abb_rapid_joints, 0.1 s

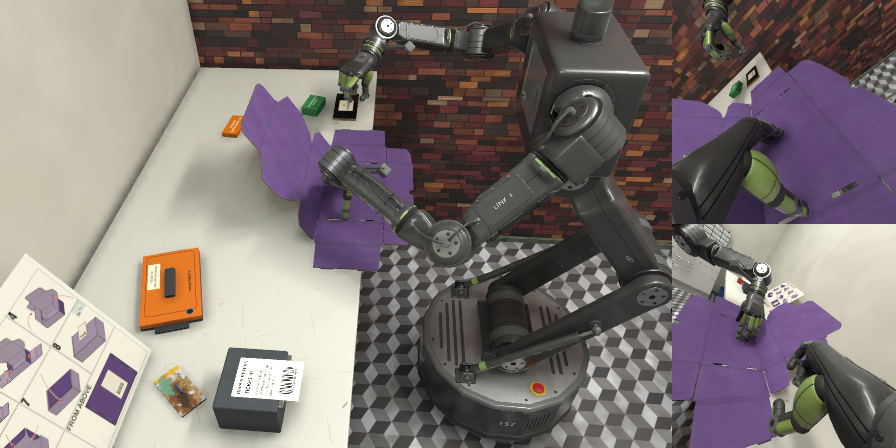R joints 31 54 -22 94 103 -63 -49, 497 -248 917, 15 35 -93, 46 80 38, 30, tips 16 16 107, 16 78 107, 6 44 74, -10 40 66, -22 39 59. L joints 44 20 -41 81 72 -80 -52, 490 45 815, 2 -3 -100, -2 100 -3, 96, tips 14 12 122, 21 -105 125, 4 -106 125, -13 -107 122, -28 -104 102. Torso joints 395. Base. Camera 379 1097 1711, 10 -73 -68, -99 -11 -2
T_ROB_R: MoveAbsJ [30.7,53.9,-22.2,93.7,103.4,-62.9,-48.9], vmax, fine, tool0;
T_ROB_R: g_MoveTo 30.1;
T_ROB_R: Set_thumb [16.3,15.9,106.9];
T_ROB_R: Set_index [16.1,78.2,107.4];
T_ROB_R: Set_middle [6.2,43.9,74.2];
T_ROB_R: Set_ring [-10.0,40.2,66.1];
T_ROB_R: Set_little [-21.6,39.5,59.3];
T_ROB_L: MoveAbsJ [44.0,19.6,-41.4,81.5,71.7,-80.1,-52.0], vmax, fine, tool0;
T_ROB_L: g_MoveTo 96.0;
T_ROB_L: Set_thumb [14.5,12.3,122.4];
T_ROB_L: Set_index [21.1,-104.5,124.6];
T_ROB_L: Set_middle [4.0,-106.1,125.3];
T_ROB_L: Set_ring [-12.9,-106.8,121.5];
T_ROB_L: Set_little [-27.8,-104.3,102.2];
Set_torso [394.6];
Set_base [0.0,0.0,0.0];

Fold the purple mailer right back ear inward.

T_ROB_R: MoveAbsJ [40.4,46.6,-28.7,79.0,99.0,-69.1,-51.1], vmax, fine, tool0;
T_ROB_R: Set_thumb [16.2,15.5,106.5];
T_ROB_R: Set_index [16.6,78.1,107.7];
T_ROB_R: Set_middle [6.4,43.5,75.0];
T_ROB_R: Set_ring [-10.0,40.2,65.9];
T_ROB_R: Set_little [-21.0,39.1,59.8];
T_ROB_L: MoveAbsJ [43.9,19.1,-42.5,80.3,70.4,-80.0,-51.6], vmax, fine, tool0;
T_ROB_L: Set_thumb [16.5,9.3,123.4];
T_ROB_L: Set_index [21.3,-106.0,124.4];
T_ROB_L: Set_middle [0.7,-109.2,125.8];
T_ROB_L: Set_ring [-12.9,-106.7,121.6];
T_ROB_L: Set_little [-27.8,-104.4,102.4];
Set_base [0.0,-0.1,0.0];
